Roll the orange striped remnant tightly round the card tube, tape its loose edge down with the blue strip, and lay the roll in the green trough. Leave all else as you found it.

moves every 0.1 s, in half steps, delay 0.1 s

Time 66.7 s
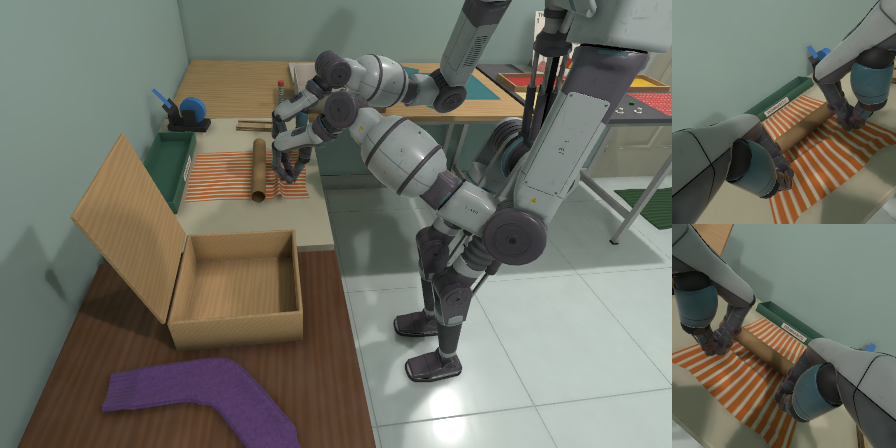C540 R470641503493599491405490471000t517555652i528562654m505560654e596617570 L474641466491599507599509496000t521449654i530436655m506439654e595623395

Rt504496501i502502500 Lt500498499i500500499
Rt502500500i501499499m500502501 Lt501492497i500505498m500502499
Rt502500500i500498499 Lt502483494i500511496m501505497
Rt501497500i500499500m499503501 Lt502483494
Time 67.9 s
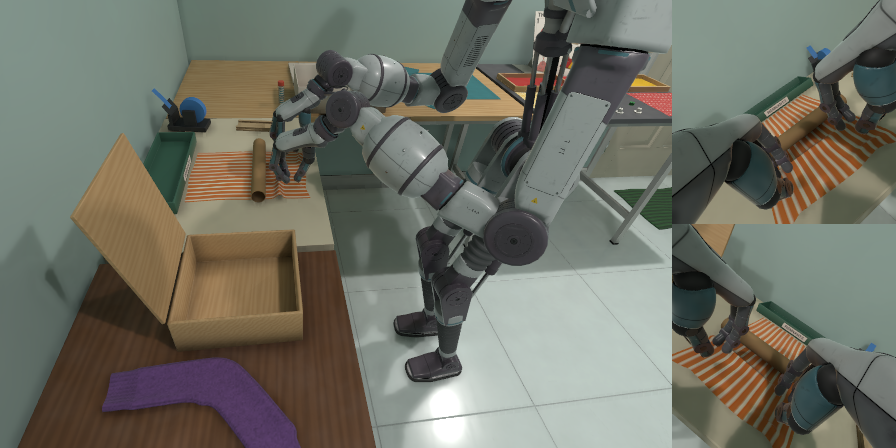C540 R472641503493599491405491471030t520534653i533585657m504583656e599617570 L476641466491599507599510496027t520467653i531419656m506420655e597624395

R518494503i498504498m501505498 L521496503m500492500
R516498502t501498500i498501499m501502499 L517496504t501501500m500495500
R513498501t501500500i499500499 L511498502
L507500500i499501500
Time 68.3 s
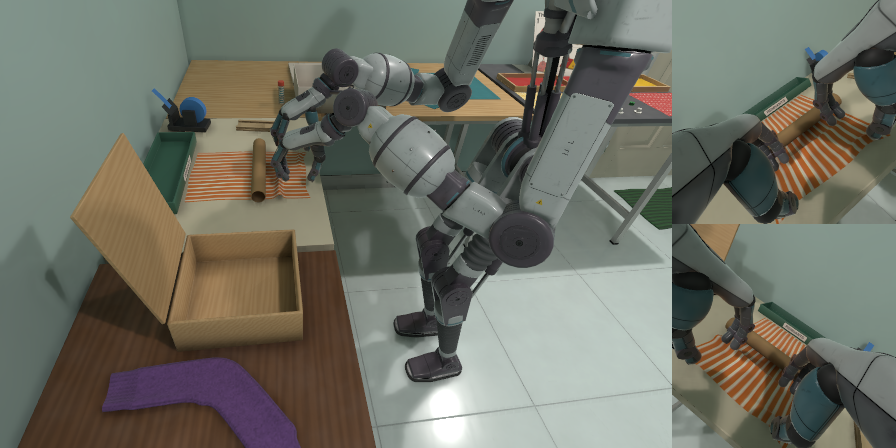C540 R476640504493599491405490471048t520523653i531593655m505592654e601616571 L480640466491599507599510496047t521476653i530408655m506409655e599624394

R503500501
Rt501501501i500499500m500499500
hold
hold
R497506499 L497506499
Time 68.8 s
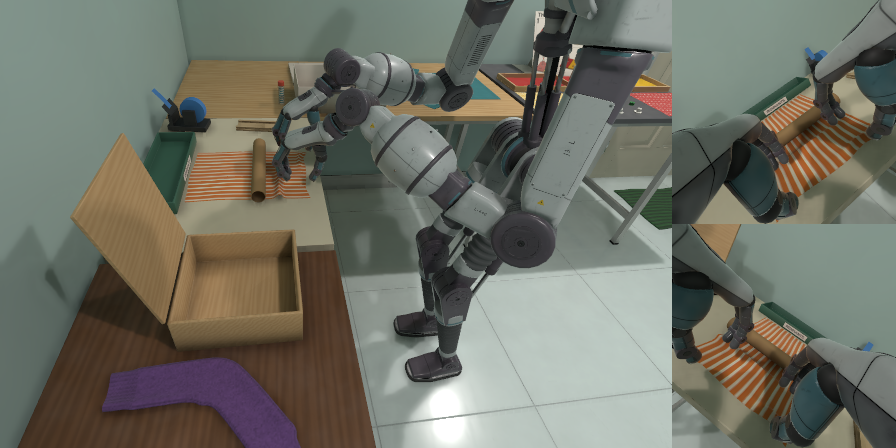C540 R477640504493599491405491471047t521524653i530591655m505591654e602616571 L481640466491599507599509496047t521476653i529409655m506409655e599624394

R494512499 L494512499
R493520500 L490520499
R492524498 L490524499
R494524499 L493524500
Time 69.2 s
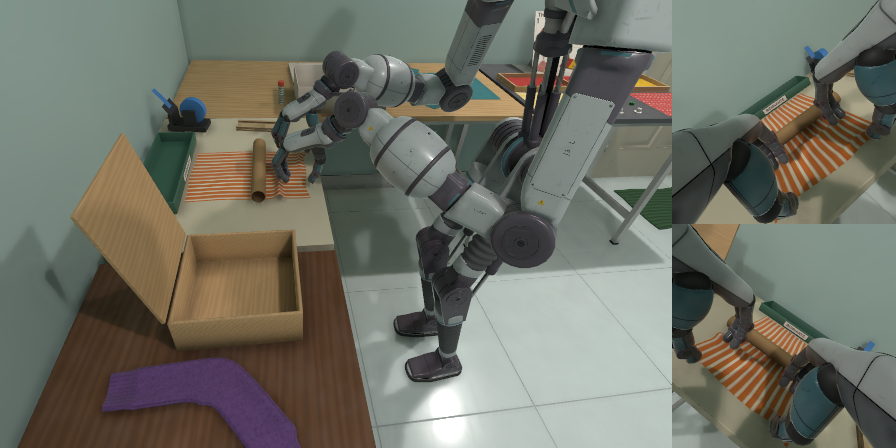C540 R475643504493599491405491471046t521525654i530591655m505591654e601617571 L479643466491599507599509496047t521476653i529409655m506409655e599624394

R497520499 L496520500
R498516501 L497514499
R500512500 L500510500
L502508499
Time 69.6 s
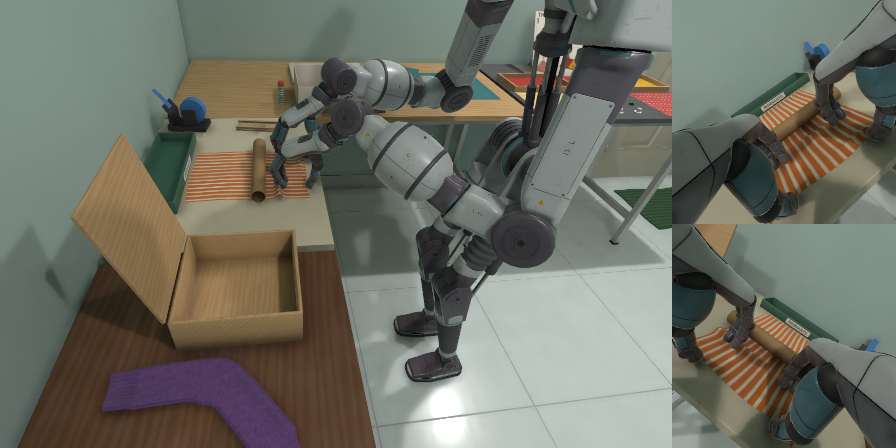C540 R475646504493599491405491471047t522524654i530591655m505591654e602617570 L478646466491599507599509496047t521476653i529409655m506409655e600624394

hold
Lt500500501
hold
Rt500501500i500499500m500499500 Li500502500m500502500
R497508499t500504500i500495500m500495500 L496508500t500497500i500506500m500505500
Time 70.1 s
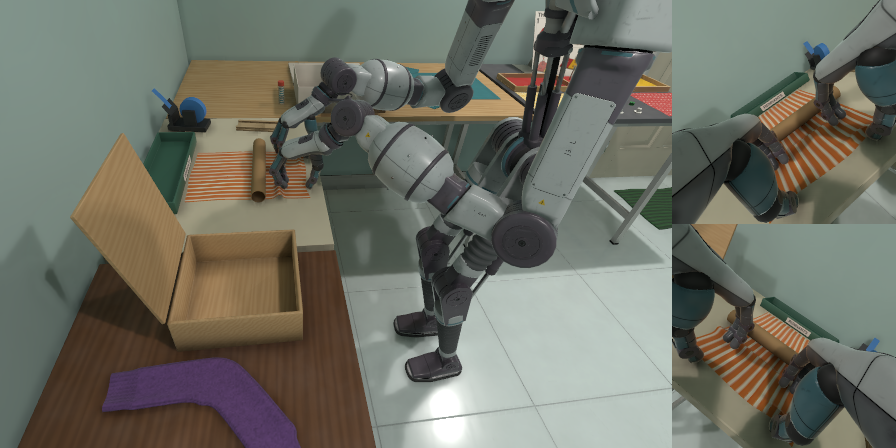C540 R475646504494599491405491471045t521525653i530591655m505591654e601617570 L479646466492599507600509496045t521474653i529409655m506409655e600624394

R494508499t500505500i500495500 Lt500495500i500506500m500505500
R493508500i500495500m500495500 L493508500i500506500m500505500
R490508499t500506500i500495500m500495500 L490508499i500506500m500506500
R490508499t500506500i500495500m500495500 L489508498t500495500i500506500m500505500
